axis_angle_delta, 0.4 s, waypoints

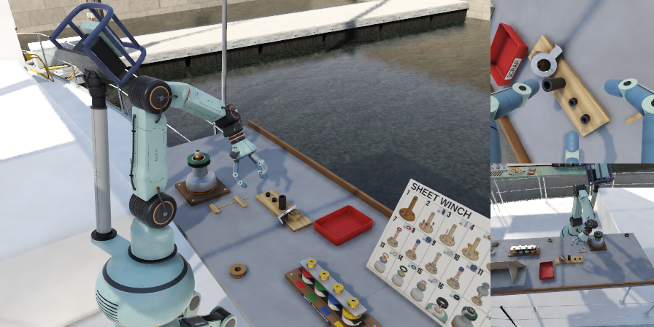R 313 -167 126, -6 -55 -83, 13 82 -56, 84, tips 0 -50 147, 43 25 147, -43 25 146. Base. Camera -743 -1010 941, 67 56 -49, 62 -78 -5

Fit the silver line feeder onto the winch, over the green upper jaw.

position: 1.6 -12.5 -5.2; rotation: -0.57 0.57 0.59 24.5; gripper: 8.4; thumb: 0.0 0.0 0.0; index: 0.0 0.0 0.0; middle: 0.0 0.0 0.0
base: 0.0 0.0 0.0
